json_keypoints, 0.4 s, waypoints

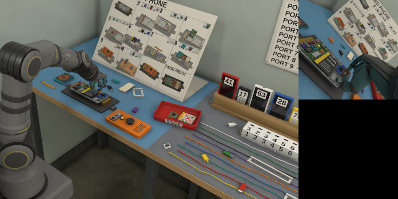R 498 85 64, 3 -1 -100, 100 0 3, 10, tips 15 23 91, 15 53 92, 6 38 53. Base. Camera -326 -687 804, 69 45 -56, 58 -81 7
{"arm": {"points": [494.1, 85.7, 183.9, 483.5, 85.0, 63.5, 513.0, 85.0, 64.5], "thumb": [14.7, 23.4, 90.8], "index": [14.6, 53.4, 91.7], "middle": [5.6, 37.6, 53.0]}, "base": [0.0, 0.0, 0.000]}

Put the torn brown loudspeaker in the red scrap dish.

{"arm": {"points": [565.6, -47.6, 197.5, 559.8, -48.1, 77.2, 579.7, -46.6, 77.9], "thumb": [14.7, 29.8, 88.0], "index": [15.7, 47.2, 89.1], "middle": [5.7, 37.8, 52.9]}}
